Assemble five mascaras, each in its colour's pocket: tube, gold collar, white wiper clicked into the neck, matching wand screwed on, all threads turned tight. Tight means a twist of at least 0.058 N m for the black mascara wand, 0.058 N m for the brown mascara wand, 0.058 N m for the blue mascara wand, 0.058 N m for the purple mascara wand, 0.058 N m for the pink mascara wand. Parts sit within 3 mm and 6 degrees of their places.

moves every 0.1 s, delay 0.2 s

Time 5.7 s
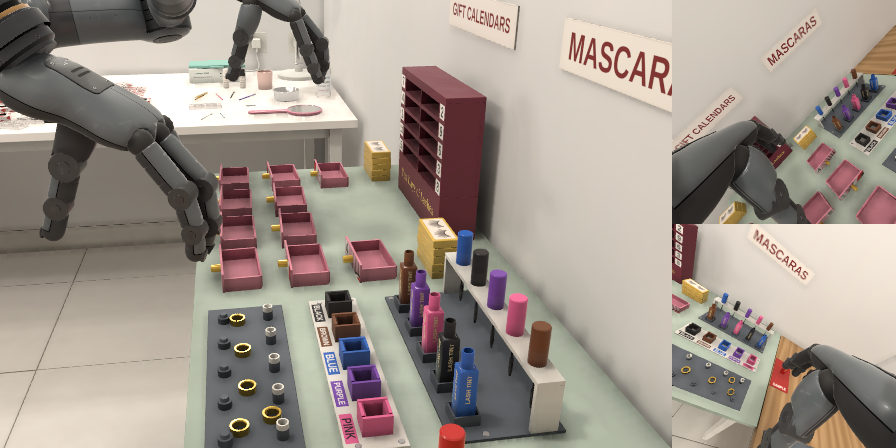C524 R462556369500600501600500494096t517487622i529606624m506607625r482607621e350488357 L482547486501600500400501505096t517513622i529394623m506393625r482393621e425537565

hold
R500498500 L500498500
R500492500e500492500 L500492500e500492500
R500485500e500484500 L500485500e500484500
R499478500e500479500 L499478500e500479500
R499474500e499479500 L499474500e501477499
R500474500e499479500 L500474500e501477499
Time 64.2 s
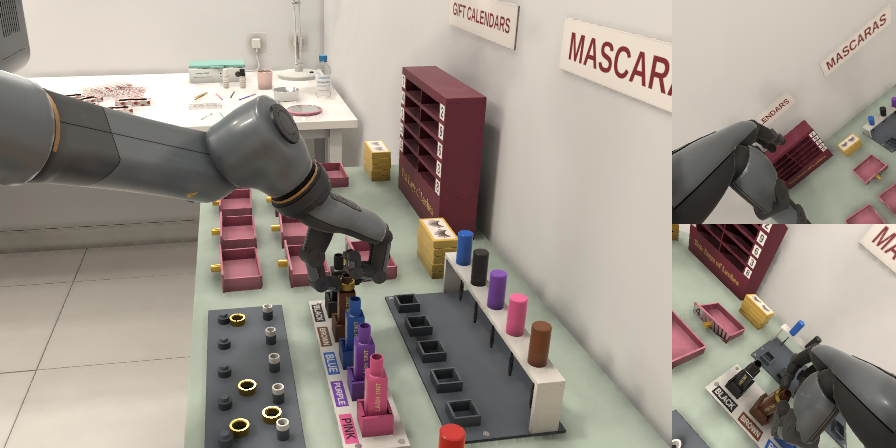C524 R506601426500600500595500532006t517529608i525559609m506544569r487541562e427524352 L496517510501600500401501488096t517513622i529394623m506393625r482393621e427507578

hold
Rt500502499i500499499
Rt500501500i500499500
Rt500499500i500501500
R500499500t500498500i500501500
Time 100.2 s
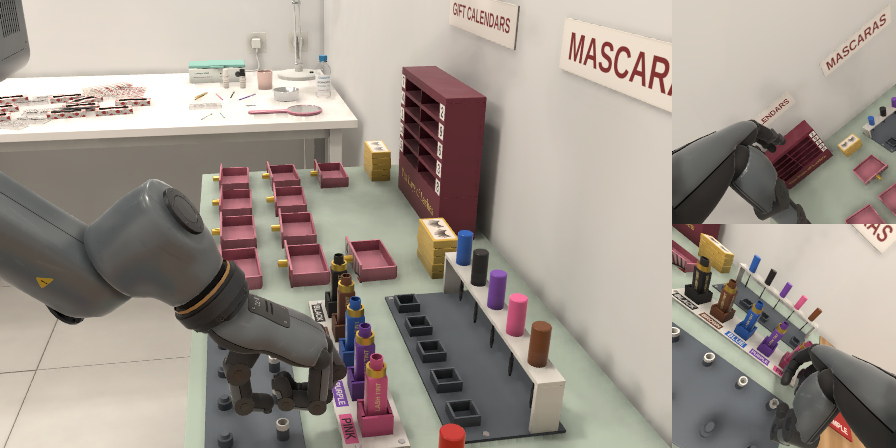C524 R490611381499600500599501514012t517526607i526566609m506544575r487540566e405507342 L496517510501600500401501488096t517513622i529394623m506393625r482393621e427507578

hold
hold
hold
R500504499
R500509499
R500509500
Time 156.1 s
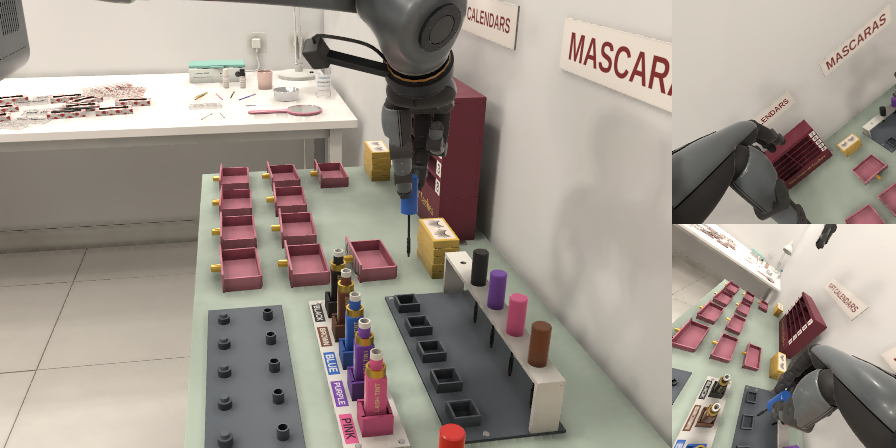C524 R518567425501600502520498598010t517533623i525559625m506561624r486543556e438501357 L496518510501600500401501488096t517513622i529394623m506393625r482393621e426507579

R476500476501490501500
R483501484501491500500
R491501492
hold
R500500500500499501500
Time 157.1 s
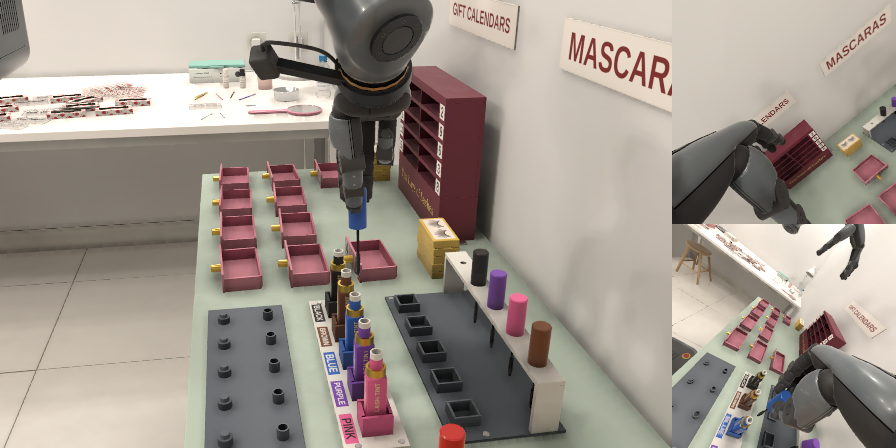C524 R506567414499600503504497600010t517533623i525559625m506561624r486543556e430499352 L496518510501600500401501488096t517513622i529394623m506393625r482393621e426507579

R500509499
R500508500
R499507500
R499507500
R500508500
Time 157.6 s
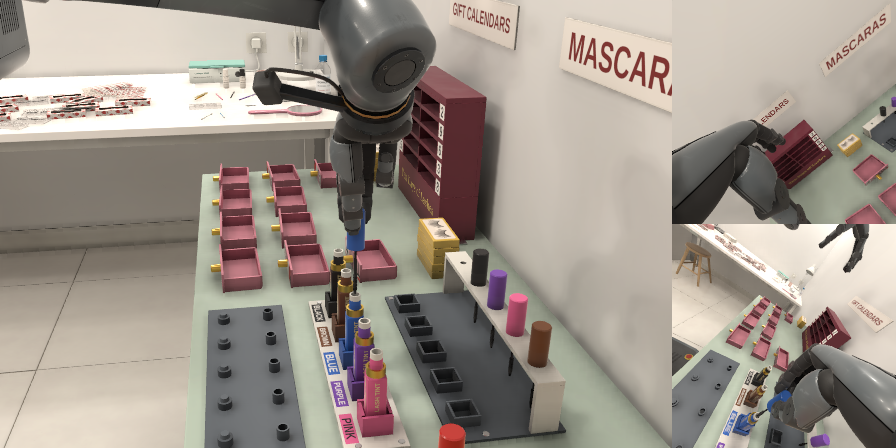C524 R506572413497600503505497600010t517533623i525559625m506561624r486543556e431501352 L496518510501600500401501488096t517513622i529394623m506393625r482393621e426507579

hold
hold
hold
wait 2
R500504500500492500500
R500509500500484500500
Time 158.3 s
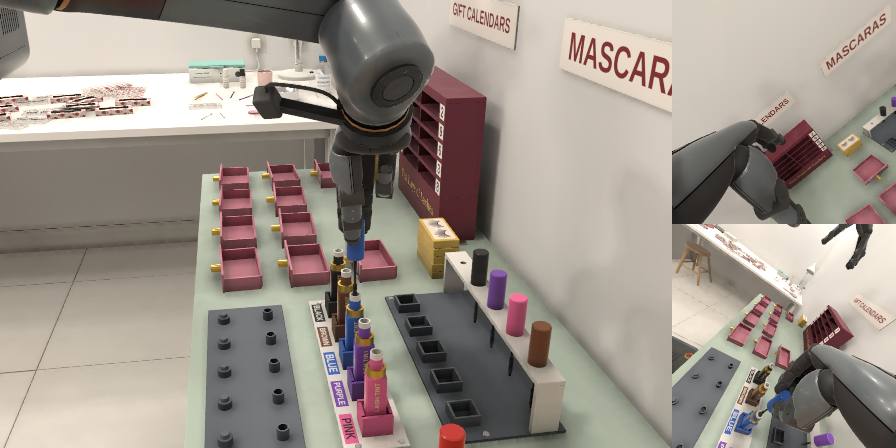C524 R506574413497600503505497600010t517533623i525559625m506561624r486543556e431502352 L496518510501600500401501488096t517513622i529394623m506393625r482393621e426507579

R501511500500481501500
R501510500500481500500
R500509500500481500500e516508513
R499510500500481500500
R500509500499481499500
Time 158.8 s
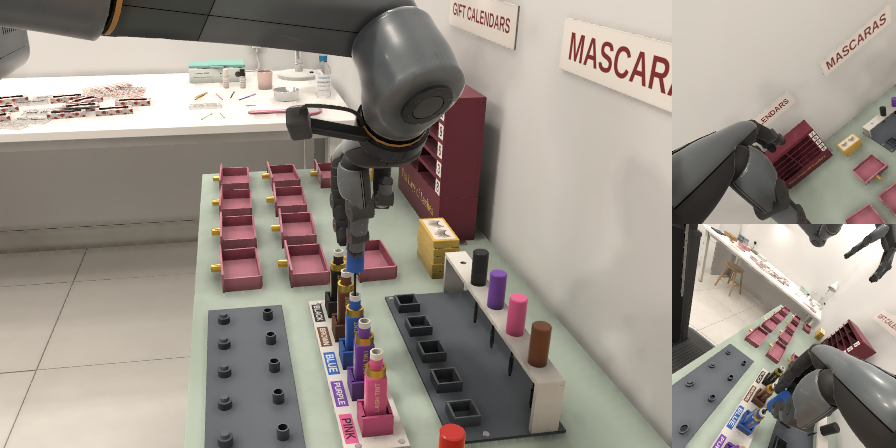C524 R506579413496600503475497597010t517533623i525559625m506561624r486543556e439507358 L496518510501600500401501488096t517513622i529394623m506393625r482393621e426507579

R501509500499482499500
R501509500500482499500
R500510500500481499500
R500509500499481499500
R500508500499482499500
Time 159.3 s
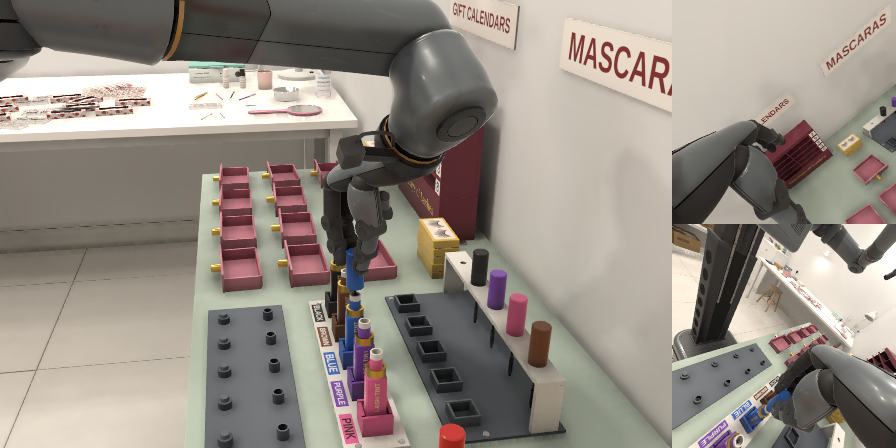C524 R506584413497600501443497582010t517533623i525559625m506561624r486543556e446513365 L496518510501600500401501488096t517513622i529394623m506393625r482393621e427507578

R500506500499482499500e508502512
R500505499500483499500e509500512
R500505499500489499500e505501507
R499505500500497499500
R499503500499507500500
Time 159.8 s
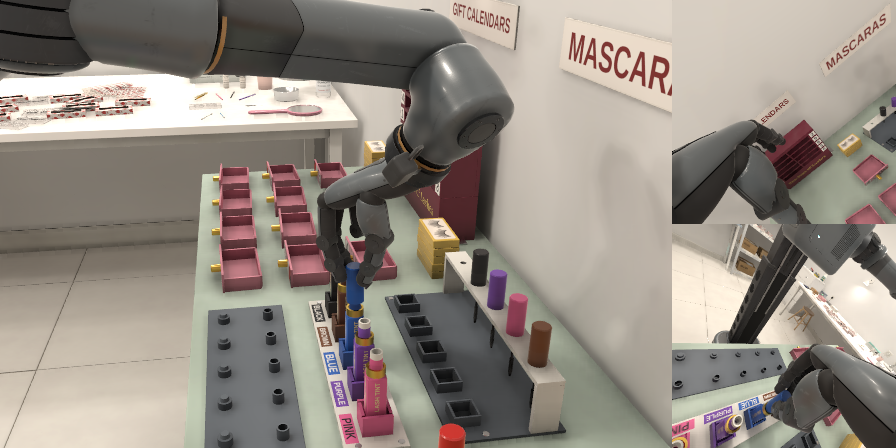C524 R506588413499600501419499559010t517533623i525559625m506561624r486543556e451514371 L496518510501600500401501488096t517513622i529394623m506393625r482393621e426507579

R499502500499515500500
R499502500500525500500
R499502500500535500500
R498502501500544500500e474489471
R498502501500550500500
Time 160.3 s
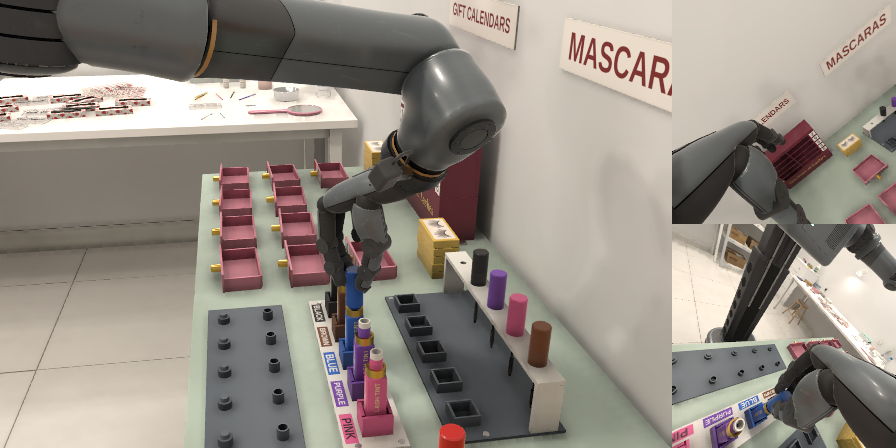C524 R506589413499600500438500578010t517533623i525558625m506560624r486543556e445514364 L496518510501600500401501488096t517513622i529394623m506393625r482393621e426507579

R498502502501553500500
R499502502501553500500e470479476
R500502501501545500500
R500502501501536500500e484479491
R500502501501532500500
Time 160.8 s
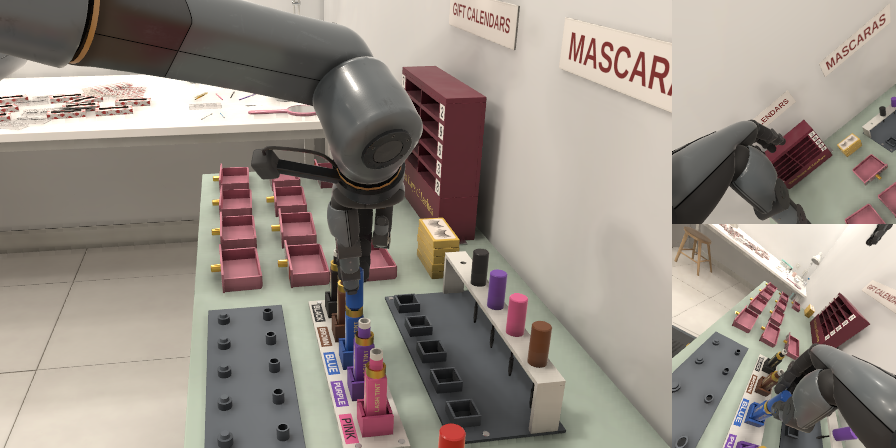C524 R506589413499600499524501597010t517533623i525558625m506560624r486543556e430504352 L496517510501600500401501488096t517513622i529394623m506393625r482393621e426507579

R500502501501530500500
R499502502501528500500
R499502502501527500500
R499502502501527500500
R500502502500531501500t502512496m500494498
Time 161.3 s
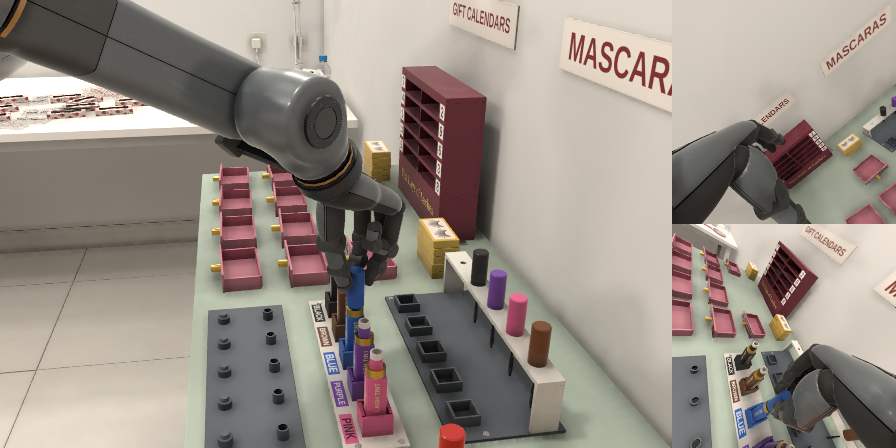C524 R506589414499600499572501570010t517533623i525558625m506560624r486543556e425500349 L496518510501600500401501488096t517513622i529394623m506393625r482393621e427507579

R501502501500537500500
R501502501500543500500e506516502
R501502501500548500500
R502502501500551499500
R502502500500554499500
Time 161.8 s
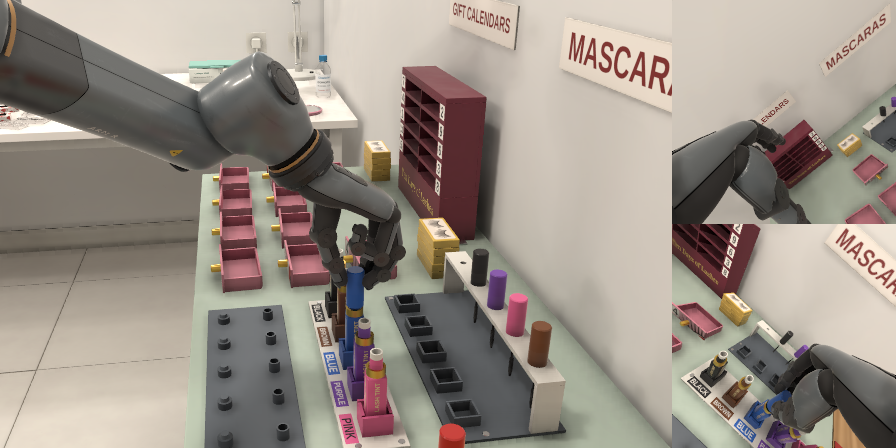C524 R507589414498600499599502510010t517533623i525558625m506560624r486543556e426508349 L496517510501600500401501488096t517513622i529394623m506393625r482393621e426507579

R502502500500554500500e530526524
R502502500500554500500
R502502499499553500500
R501502499499546501500
R500502500500537501500e517515524
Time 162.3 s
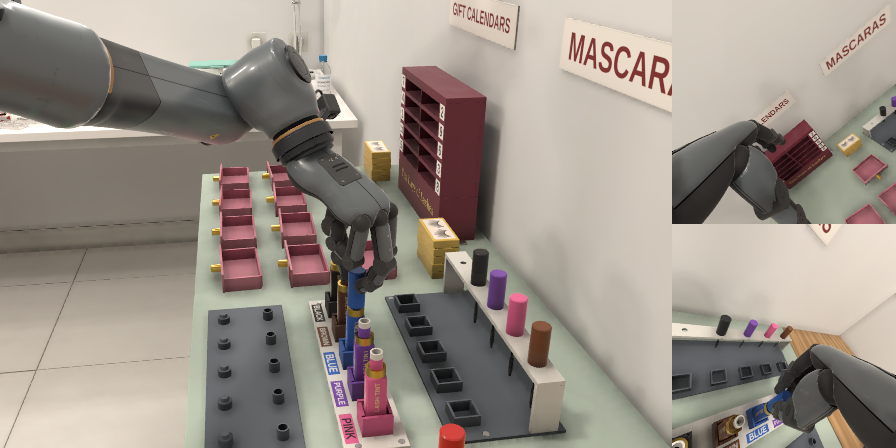C524 R508589414499600501564501423010t517533623i524558625m506560624r486543556e441522362 L496518510501600500401501488096t517513622i529394623m506393625r482393621e427507579

R499502500500522500500
hold
R499502500500502500500
hold
hold
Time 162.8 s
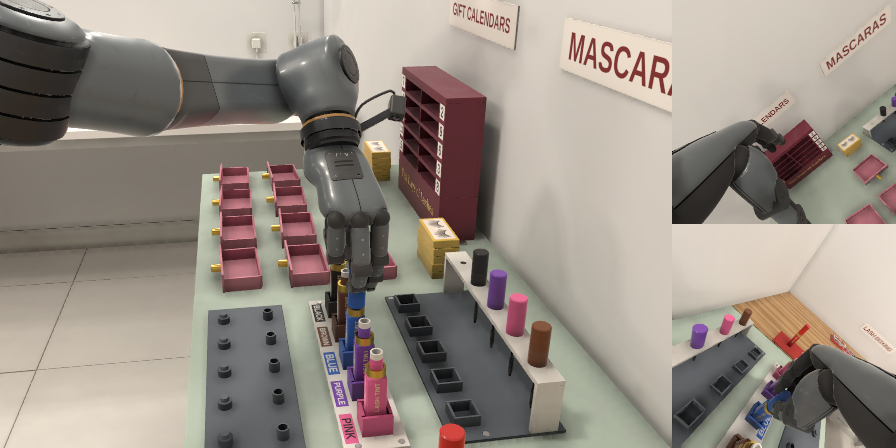C524 R508589414499600500525500403010t517533623i525558625m506560624r486543556e445526368 L496518510501600500401501488096t517513622i529394623m506393625r482393621e426507579

R499500500500503500500t501509498i500495498m500496499
R498498500500505500500t500503499i500498499m500499499
R498498500t500499500i500501500m500501500
R499498500500499500500t500499500i500501500m500501500
R499499500500490500500t500499500i500502500m500502500
